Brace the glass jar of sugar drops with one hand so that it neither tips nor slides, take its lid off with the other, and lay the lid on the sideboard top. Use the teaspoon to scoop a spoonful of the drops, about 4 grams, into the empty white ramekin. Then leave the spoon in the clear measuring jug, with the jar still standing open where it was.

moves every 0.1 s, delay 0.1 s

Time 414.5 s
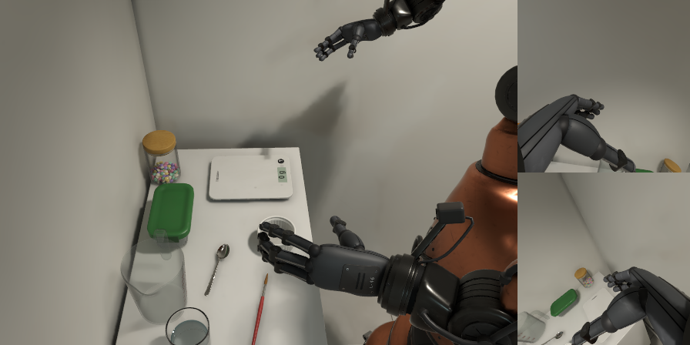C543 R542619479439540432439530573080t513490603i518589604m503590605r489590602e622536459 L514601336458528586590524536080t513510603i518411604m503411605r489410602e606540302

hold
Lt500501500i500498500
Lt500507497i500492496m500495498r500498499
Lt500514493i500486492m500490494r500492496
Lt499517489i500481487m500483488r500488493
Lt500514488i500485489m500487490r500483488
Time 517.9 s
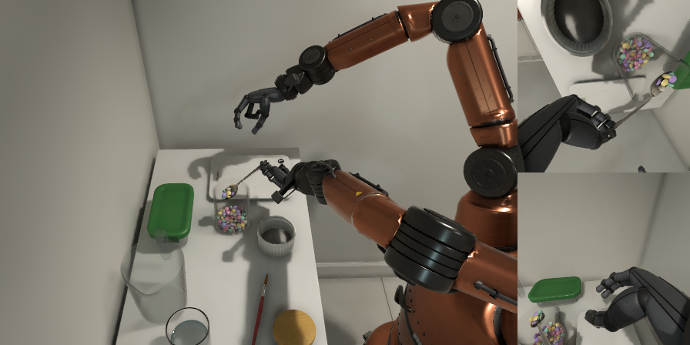C543 R493658461465571439414501550030t512518604i520560605m505561605r492534555e601595470 L505673444428497570477407472000t512466604i519456605m506457605r492464547e561616344

L501499501498501495500
L500498501498501495500
L500495501499501496500
L500495499499500496500
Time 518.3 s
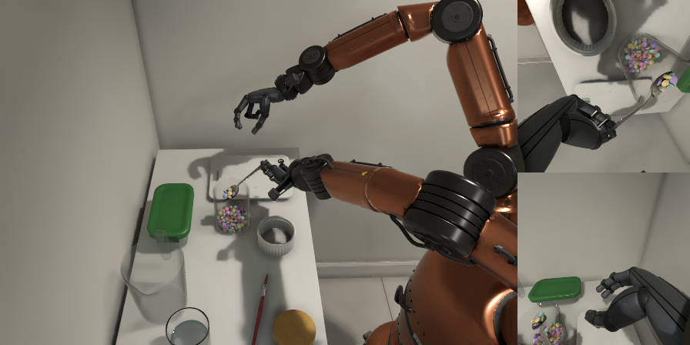C543 R493658462465571439414501550030t512518604i520560605m505561605r492534555e601595470 L505673445430503571470408475000t512466604i519456605m506457605r492464547e569607355

L500497499
hold
L500500499500500500500
hold
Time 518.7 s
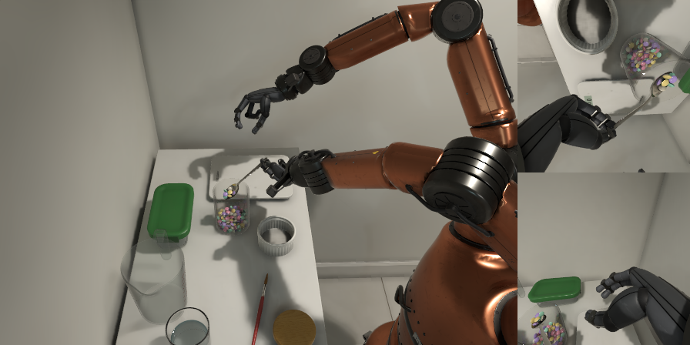C543 R493658461465571439414501550030t512518604i520560605m505561605r492534555e601595470 L504672445430506571467409476000t512466604i519456605m506457605r492464547e573604359

hold
L499499500502500498500t503484493m498507496
L498499499503500496500
L498499498503500495500
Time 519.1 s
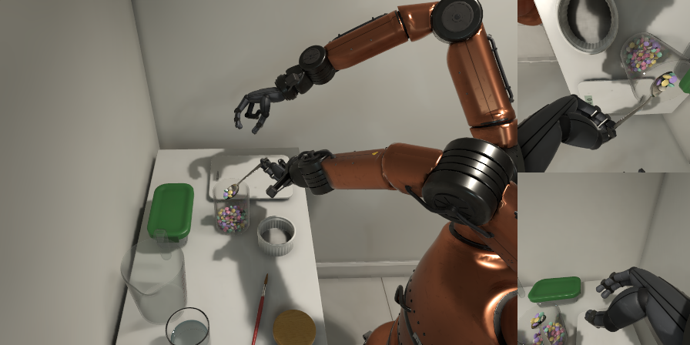C543 R493658461465571439414501550030t512518604i520560605m505561605r492534555e601595470 L504672444430506571465410474000t512466604i519456605m505457605r492464547e572604359

L499498498504500495500
L499498498504500496500m501506497
L498498498503500497500
hold
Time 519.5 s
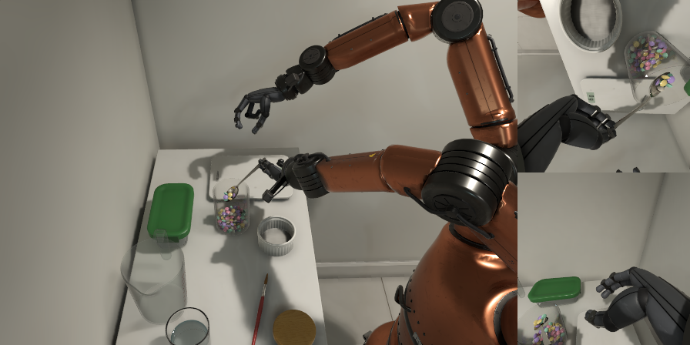C543 R493658461465571439414501550030t512518604i520560605m505561605r492534555e601595470 L503672444431507572459414469000t512466604i519456605m505457605r492464547e572605358

hold
hold
L500499500499502498500
L500498500497504497500
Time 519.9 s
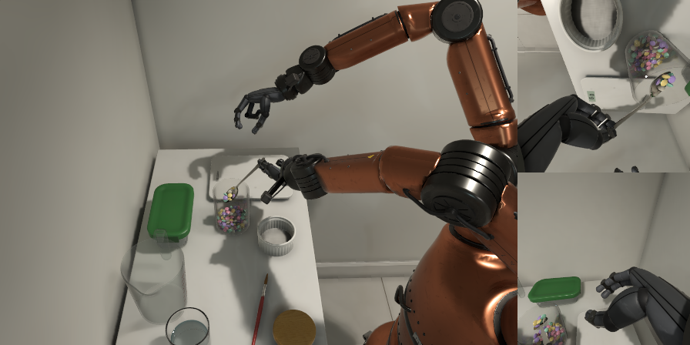C543 R493658461465571439414501550030t512518604i520560605m505561605r492534555e601595470 L503671443432508572457415469000t512467604i519456605m506457605r492464547e572604359

L501498500496504497500
L500498499495504496500
L500498499495504496500
L500498500496504497500
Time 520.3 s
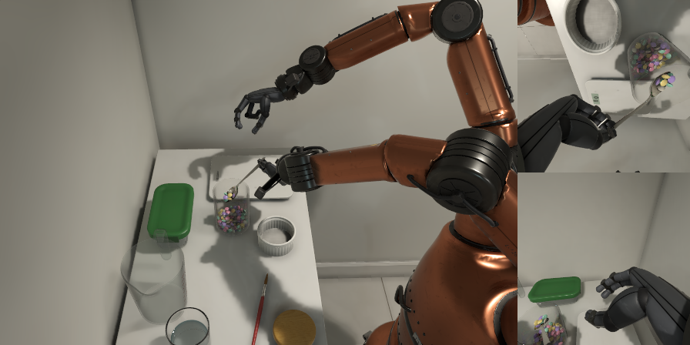C543 R493658461465571439414501550030t512518604i520560605m505561605r492534555e601595470 L503671443437517576451416478000t512467604i519456605m506457605r492464547e575604365

L500498500496504497500
L500499499496504496500
L500499499496503497500
L500499499497502498500
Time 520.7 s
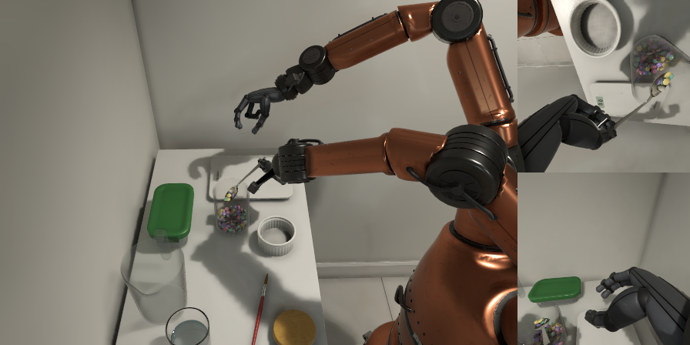C543 R493658461465571439414501550030t512518604i520560605m505561605r492534555e601595470 L503671443442525578445417486000t512467604i519456605m506457605r492464547e576605368

L500499500498501499500
L500499500
hold
hold
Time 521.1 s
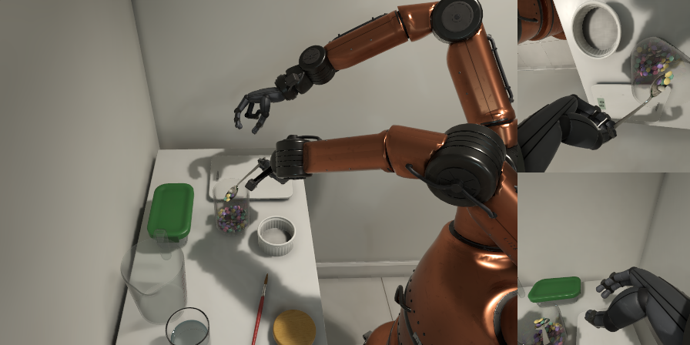C543 R493658461465571439414501550030t512518604i520560605m505561605r492534555e601595470 L503671443443527578445418488000t512467604i519456605m506457605r492464547e576606369

hold
hold
hold
L500499499500501498500
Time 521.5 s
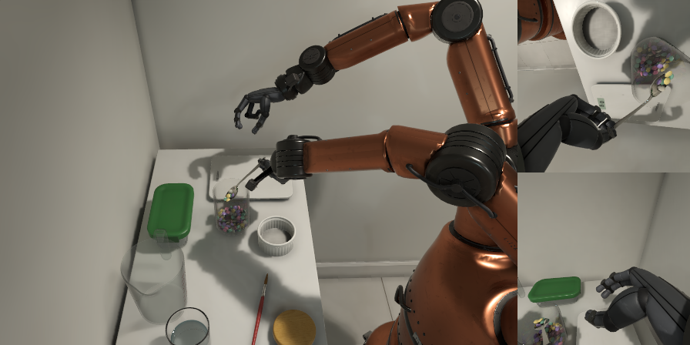C543 R493658461465571439414501550030t512518604i520560605m505561605r492534555e601595470 L503671443443527578445418488000t512467604i519456605m506457605r492464547e576606369

L499498498500502496500
L498498498500502496500
L498498499500502497500
L499499499500502497500
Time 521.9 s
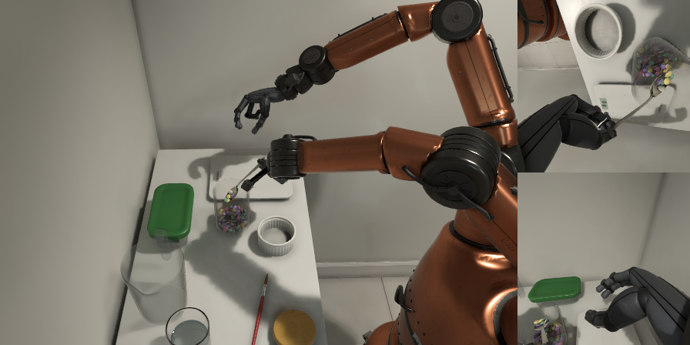C543 R493658461465571439414501550030t512518604i520560605m505561605r492534555e601595470 L503670443447530580440421490000t512467604i519456605m506457605r492464547e574607369

L499499499500502497500
hold
hold
Lt502484494i499510496m498507497
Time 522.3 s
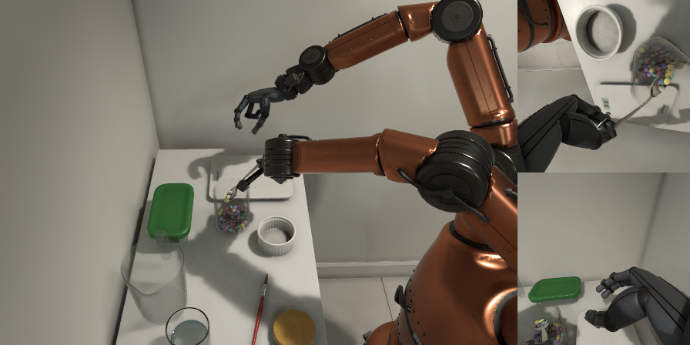C543 R493658461465571439414501550030t512518604i520560605m505561605r492534555e601595470 L503670442450531581437423491000t512467604i519456605m506457605r492464547e573609369

hold
hold
L503499500498500504500i497508496m500506496
L505500500497501507500
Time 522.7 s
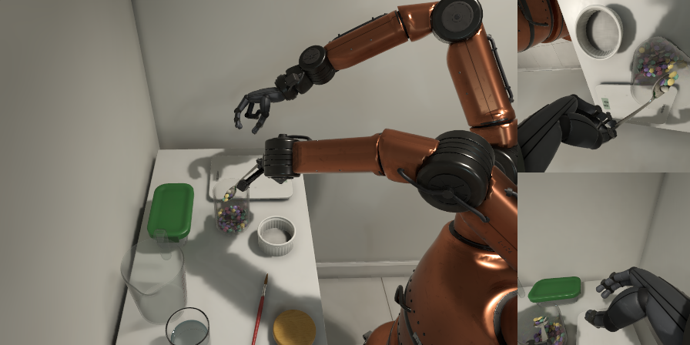C543 R493658461465571439414501550030t512518604i520560605m505561605r492534555e601595470 L503670442449531580439421492000t512467604i521457605m504457605r492464547e574608369

L506500501496501510500
L506500500495501511500
L508499500495502512500
L508500499496503512500i498510496
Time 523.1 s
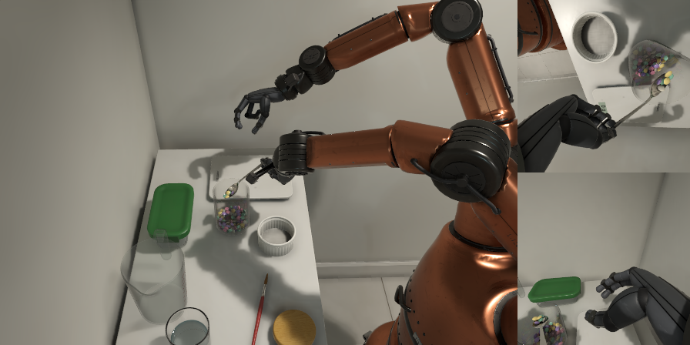C543 R493658461465571439414501550030t512518604i520560605m505561605r492534555e601595470 L506670443446528580453412499000t512466604i520456605m504457605r492464547e579603370

L509499498496504512500
L509498497496505511500
L510497496497507511500
L512498494498508510500
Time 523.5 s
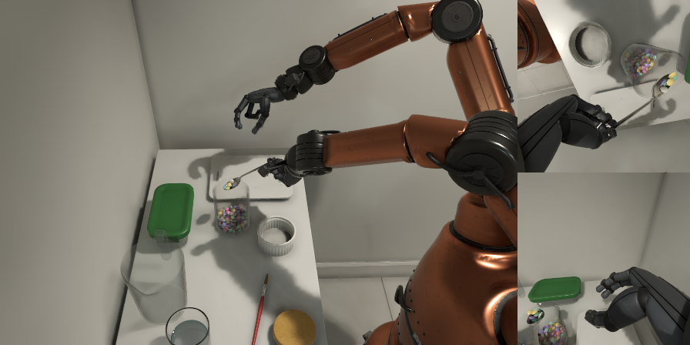C543 R493658462465571439414501550030t512518604i520560605m505561605r492534555e601595470 L510670442448523583469405507000t513466604i521457605m504457605r492464547e583598368

L516499489498508508500
L520501484499508507500
L523503481500507505500
L523504480500507502500
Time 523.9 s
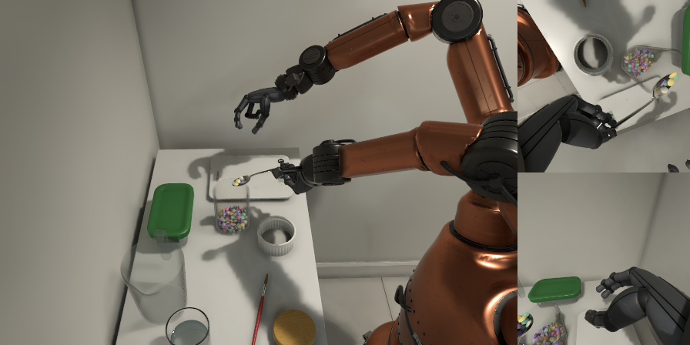C543 R493658461465571439414501550030t512518604i520560605m505561605r492534555e601595470 L518670436456518588481402511000t512466604i521457605m504456605r492464547e584593357

L523504480500507501500
L523505480500506502500
L523507479501506502500
L522509480501507501500
